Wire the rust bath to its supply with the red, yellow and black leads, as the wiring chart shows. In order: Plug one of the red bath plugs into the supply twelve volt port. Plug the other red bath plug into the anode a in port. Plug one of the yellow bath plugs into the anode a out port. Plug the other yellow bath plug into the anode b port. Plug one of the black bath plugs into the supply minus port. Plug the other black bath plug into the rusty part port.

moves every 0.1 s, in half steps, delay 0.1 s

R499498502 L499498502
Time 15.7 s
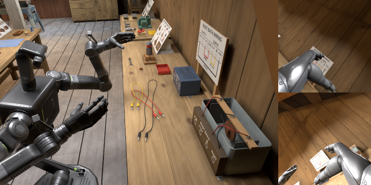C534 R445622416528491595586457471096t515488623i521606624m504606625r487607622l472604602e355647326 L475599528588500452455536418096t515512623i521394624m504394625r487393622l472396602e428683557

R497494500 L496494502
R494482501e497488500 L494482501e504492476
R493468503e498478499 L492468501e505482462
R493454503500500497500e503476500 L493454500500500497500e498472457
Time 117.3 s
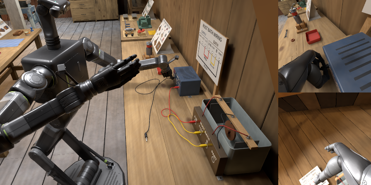C534 R479581418548491587577457453096t515488623i521606624m504606625r487607622l472604602e374617349 L550701596542590489509483402002t520466606i521443608m507454563r490457556l478458551e454666580

L503498500t499501500i498499499
Lt499502499i499499499
L500500500t500503499i500498499
Lt500506500i499494500m500501502r500501501l500501501
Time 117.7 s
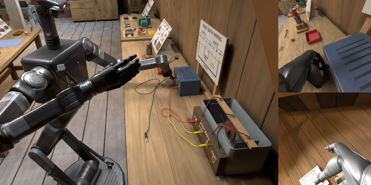C534 R479581418548491587577457453096t515488623i521606624m504606625r487607622l472604602e374617349 L551700596542590489509483402005t519468606i518441608m507454563r490457556l478458551e454666580

Lt499509501i499489500m500501505r500500503
Lt499505501i499492500m500500506r500501504l501502505
L497492500m500500506r500503504l501501503
L488472499t499499500m499500505r500502506l501501506
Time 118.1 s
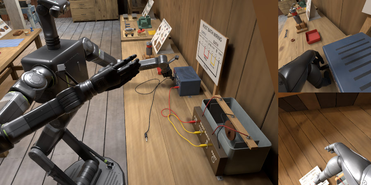C534 R479581418548491587577457453096t515488623i521606624m504606625r487607622l472604602e374617349 L550701596542590489509483402017t518476606i517431607m507455568r490458559l478460554e454666580

L477454498m499501505
L461450497501506498500l500501504
L441458493501514498500m500501502r500500502l500500502
L420466485501524498500l500500501
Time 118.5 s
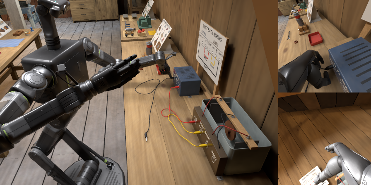C534 R479581418548491587577457453096t515488623i521606624m504606625r487607622l472604602e374617349 L545693596543590488507484402016t517475606i517431607m506456574r490460565l479461559e451666583

L410472471501530498500e410510552
L419484441504536498500e419510539
L440492411504538498500e442512516
L460500394503536500500e467514499
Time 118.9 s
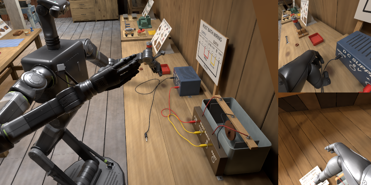C534 R479581418548491588577457454096t515488623i521606624m504606625r487607622l472604602e374617349 L528688587541589481485486402016t517475606i517431607m506457574r490460566l479461559e435669592

L472504387503534500500e482514490
L476506385503534500500e492516487
L474504387501536498500e497516483
L475502390502534497500e501516481
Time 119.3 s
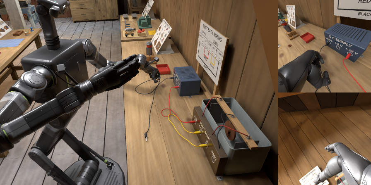C534 R479581418548491587577457453096t515488623i521606624m504606625r487607622l472604602e374617349 L522689564536589474462489408016t517475606i517431607m506457574r490460566l479461559e430672590

L473502388502534497500e506514477
L474504387503534500500e513514475
L476502388503534500500
L474504387501534498500
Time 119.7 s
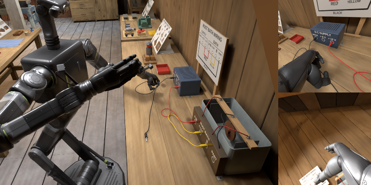C534 R479581418548491587577457453096t515488623i521606624m504606625r487607622l472604602e374617349 L516689541530590468441492420016t517475606i517431607m506457574r490460566l479461559e432675586

L475504390502534497500
L475504390502534497500e522516462
L475502390504534498500e527514458
L475502390503534500500e526514452
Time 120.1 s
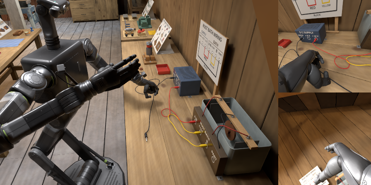C534 R479581418548491587577457453096t515488623i521606624m504606625r487607622l472604602e374617349 L510690518524590464424495436016t517475606i517431607m506457574r490460566l479461559e435679578

L475502390501534498500e524514448
L474504387501534498500e523514446
L474504387502534497500e524512441
L475502390502534497500e525510440
